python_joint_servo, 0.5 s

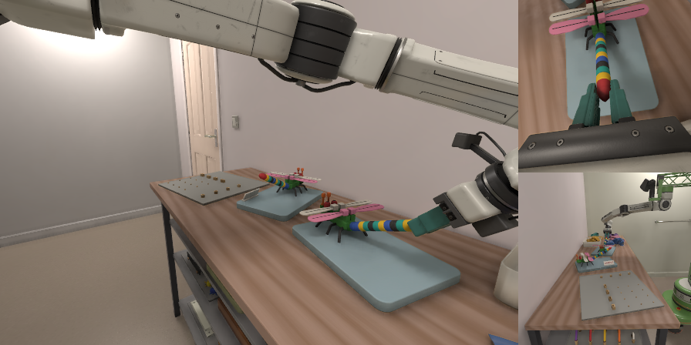R joints -16 86 111 55 -68 -103 44, 905 22 131, -7 70 -71, 100 10 0, 20. Torso joints 516. Base. Camera 517 -270 325, 27 94 -23, 96 -28 -1
arm.servo_j([-0.271, 1.499, 1.940, 0.952, -1.179, -1.798, 0.771])
arm.gripper.move(0.020)
torso.move(0.516)
base.move(0.000, 0.000, 0.000)

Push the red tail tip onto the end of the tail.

arm.servo_j([-0.273, 1.498, 1.939, 0.954, -1.178, -1.797, 0.772])
arm.gripper.move(0.032)
